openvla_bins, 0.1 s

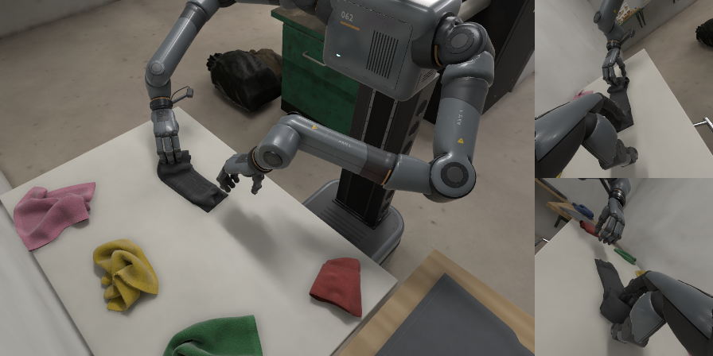R -274 -69 1148, 8 88 47, 19 45 -87, 41, tips 17 20 123, 26 77 124, 6 78 124, -15 77 121. L -60 18 997, 0 67 74, 88 36 -32, 43, tips 17 -17 124, 26 -76 125, 6 -77 125, -15 -77 121. Base. Camera 953, 0 -67 -74

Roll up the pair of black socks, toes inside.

128 128 128 125 129 127 107 128 130 128 128 128 128 128 128 128 128 126 128 128 128 128 128 128 128 114 128 128 128 128 128 128 128 128 128 128 128 128 128 128 128
